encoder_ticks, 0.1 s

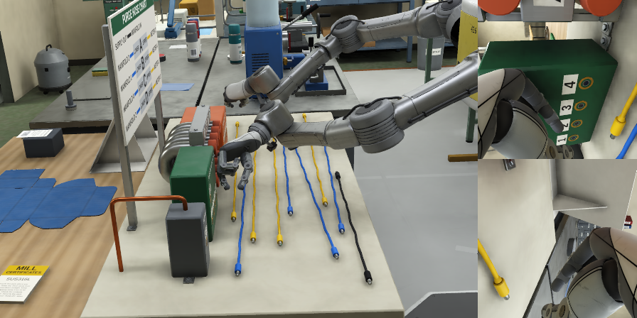R joints 64 54 -90 71 19 -65 50, 798 -514 85, 1 -79 -61, 100 -1 3, 9, tips 16 33 134, 17 68 135, 7 47 80, -10 44 71. L joints 64 29 -77 73 12 -95 48, 783 231 94, 3 80 -60, -100 0 -6, 9, tips 16 -33 134, 17 -68 135, 7 -47 80, -11 -44 72. Torso joints 765. Base. Camera 703 1627 724, 4 -93 -37, -100 -2 -5
2776,2664,1024,2860,2265,1305,2614,9,16,33,134,17,68,135,7,47,80,-10,44,71,2773,2373,1167,2883,2179,972,2591,9,16,-33,134,17,-68,135,7,-47,80,-11,-44,72,765,0,0,2048

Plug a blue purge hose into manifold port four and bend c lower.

2761,2635,1013,2803,2237,1325,2626,9,15,33,134,17,69,135,7,47,80,-10,43,71,2769,2340,1143,2818,2177,995,2597,9,15,-33,134,17,-68,135,7,-47,80,-11,-44,72,766,0,0,2048
